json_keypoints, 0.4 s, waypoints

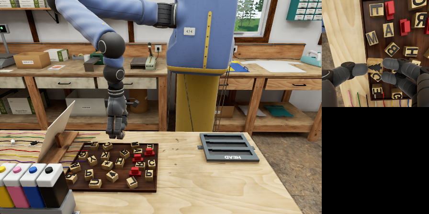R 729 -250 87, -1 -1 -100, 99 11 -1, 26, tips 0 -26 159, 15 23 160, -15 23 161. Base. Camera 1360 93 554, -87 -23 -44, -25 97 0
{"arm": {"points": [729.8, -249.6, 207.0, 705.8, -252.8, 87.2, 751.5, -247.7, 86.7], "thumb": [0.0, -25.8, 159.0], "index": [15.2, 22.7, 160.3], "middle": [-15.2, 22.7, 160.6]}, "base": [0.0, 0.0, 0.000]}

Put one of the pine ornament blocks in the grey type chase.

{"arm": {"points": [713.2, -185.4, 274.8, 700.1, -195.6, 154.9, 724.5, -175.8, 154.7], "thumb": [0.0, -19.3, 155.7], "index": [15.2, 17.4, 158.0], "middle": [-15.2, 17.4, 158.3]}, "base": [0.0, 0.1, 0.000]}
